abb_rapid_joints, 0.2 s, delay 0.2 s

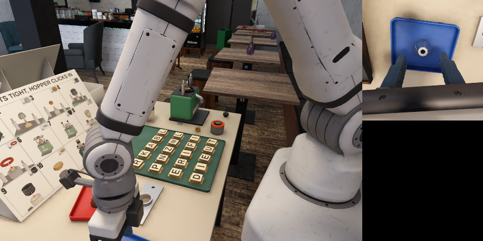R joints -48 33 121 -1 25 26, 359 331 68, 1 0 -100, 39 -92 0, 50. Torso joints 506. Base. Camera 107 525 500, 47 -75 -46, -84 -54 2
MoveAbsJ [-48.0,33.3,121.3,-0.5,24.8,25.8], vmax, fine, tool0;
g_MoveTo 50.3;
Set_torso [505.8];
Set_base [0.0,0.0,0.0];

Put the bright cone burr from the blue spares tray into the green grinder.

MoveAbsJ [-47.9,38.5,120.9,-0.6,20.1,25.8], vmax, fine, tool0;
Set_base [0.2,0.0,0.0];
